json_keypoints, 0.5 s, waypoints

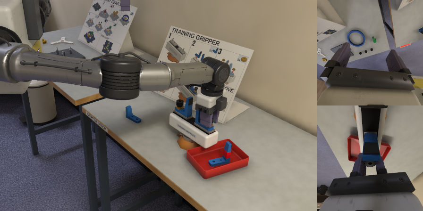R 666 -190 131, 0 0 -100, 69 72 0, 25. L 392 453 340, 0 0 -100, 0 -100 0, 94. Base. Camera 432 -1179 745, 6 87 -49, 100 -6 2
{"right": {"points": [665.4, -189.9, 250.6, 650.2, -206.0, 130.5, 681.6, -173.2, 130.7]}, "left": {"points": [391.9, 453.2, 460.5, 391.9, 396.2, 340.5, 391.8, 510.2, 340.5]}, "base": [0.0, 0.0, 0.000]}

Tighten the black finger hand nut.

{"right": {"points": [665.0, -189.7, 250.9, 650.3, -196.7, 130.8, 681.1, -182.5, 131.0]}, "left": {"points": [391.8, 453.2, 460.6, 391.9, 396.2, 340.6, 391.7, 510.2, 340.6]}, "base": [0.1, 0.0, 0.000]}
